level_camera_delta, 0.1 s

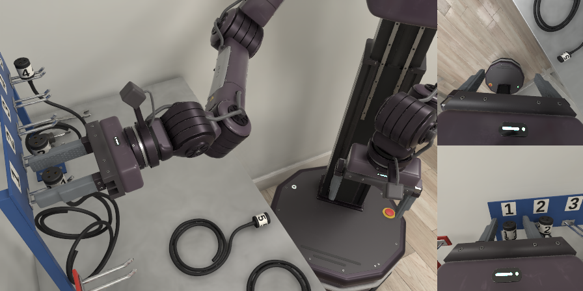R -234 404 317, -91 3 -42, -42 0 91, 55. L 276 597 418, 0 100 0, -94 0 34, 110. Camera 728, 0 73 69, 100 0 0

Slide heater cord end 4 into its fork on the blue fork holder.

R502499501 L500500500500500500500
